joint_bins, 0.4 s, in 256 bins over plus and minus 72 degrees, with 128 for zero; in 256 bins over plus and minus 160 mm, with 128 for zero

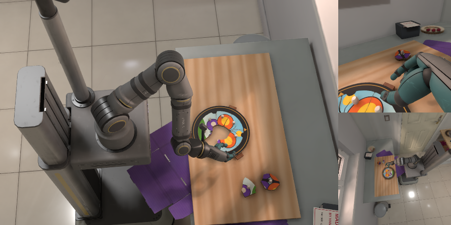R joints -24 51 -37 138 -13 -62 95, 468 -59 838, 57 48 -66, 63 -78 -3, 16, tips 13 20 104, 12 59 106, 5 37 62. Torso joints 567. Base. Camera 247 -712 2503, 0 44 -90, 100 -7 -3

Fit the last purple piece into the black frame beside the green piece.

155 145 118 94 83 109 136 50 128 128 128 128 128 128 128 128 128 127 128 128 128
